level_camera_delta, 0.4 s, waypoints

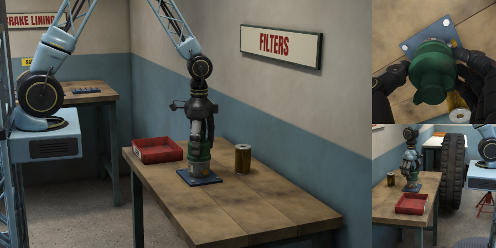R 43 501 1546, 0 100 0, 22 0 98, 74, tips 0 -51 176, 30 42 178, 0 47 178, -30 42 178. Camera 616, 0 26 96, 100 0 0

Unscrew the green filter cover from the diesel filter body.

R500500500500500500501t500499500i500492500m500501500r500492500
